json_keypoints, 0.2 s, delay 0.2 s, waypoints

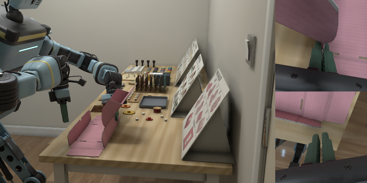R 379 -181 117, 12 -3 -99, 48 -88 8, 6. L 514 89 37, 18 -64 -75, -98 -2 -22, 3. Base. Camera 830 -1365 533, -14 96 -24, 99 15 0
{"right": {"points": [364.0, -177.9, 236.0, 372.4, -169.4, 115.8, 384.9, -192.4, 118.0]}, "left": {"points": [492.6, 166.0, 126.4, 502.7, 88.6, 34.6, 524.8, 89.0, 39.5]}, "base": [0.0, 0.0, 0.000]}

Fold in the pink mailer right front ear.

{"right": {"points": [362.8, -200.1, 221.8, 360.3, -187.3, 101.7, 369.8, -213.8, 101.9]}, "left": {"points": [439.3, 165.8, 99.8, 489.7, 88.4, 22.6, 505.5, 88.5, 35.4]}, "base": [-0.2, 0.0, 0.000]}
